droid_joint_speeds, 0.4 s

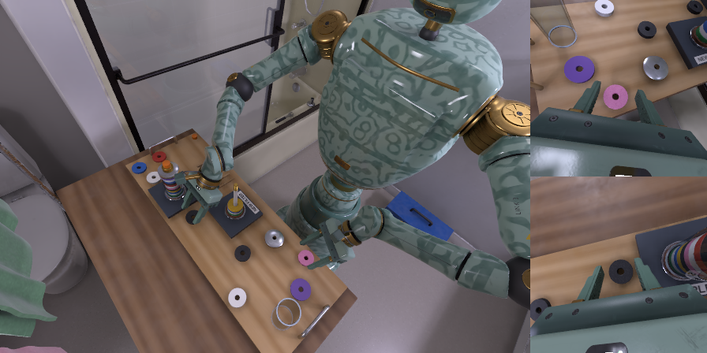R joints 53 32 -64 84 54 -78 -107, 598 -198 890, 53 0 -85, -1 -100 0, 55. L joints 80 43 -124 124 21 -63 -73, 413 124 889, 59 -32 -74, -49 -87 -2, 62. Torso joints 390. Base. Camera 734 177 1597, -46 -38 -80, -74 67 11

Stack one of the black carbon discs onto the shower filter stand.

[-0.01, 0.00, -0.01, -0.02, -0.02, 0.03, -0.01, 0.50, 0.00, 0.00, 0.00, 0.00, 0.00, 0.00, 0.00, 0.44, 0.000, 0.000, 0.000, 0.000]
